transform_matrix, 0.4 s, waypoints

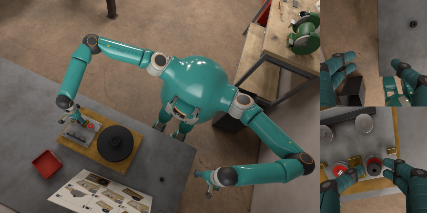R 437 -505 102, -1 0 -100, -10 -99 0, 32, tips 0 -25 146, 12 24 147, -12 24 147. L 413 243 215, 1 0 -100, -3 -100 0, 62, tips 0 40 146, 12 -39 146, -12 -39 147. Base. Camera 612 -41 1103, -44 -9 -89, -46 88 14
right matrix: 0.995 -0.103 -0.007 0.437 -0.103 -0.995 0.001 -0.505 -0.007 0.000 -1.000 0.102; gripper: 0.032; thumb: 0.000 -0.025 0.146; index: 0.012 0.024 0.147; middle: -0.012 0.024 0.147
left matrix: 0.999 -0.033 0.012 0.413 -0.033 -0.999 -0.004 0.243 0.012 0.004 -1.000 0.215; gripper: 0.062; thumb: 0.000 0.040 0.146; index: 0.012 -0.039 0.146; middle: -0.012 -0.039 0.147
base: 0.000 0.000 0.000

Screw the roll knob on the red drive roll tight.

right matrix: 0.703 0.711 -0.004 0.435 0.711 -0.703 0.003 -0.505 0.000 -0.005 -1.000 0.102
left matrix: 0.999 -0.032 0.012 0.413 -0.032 -0.999 -0.004 0.243 0.012 0.004 -1.000 0.216; index: 0.012 -0.039 0.147
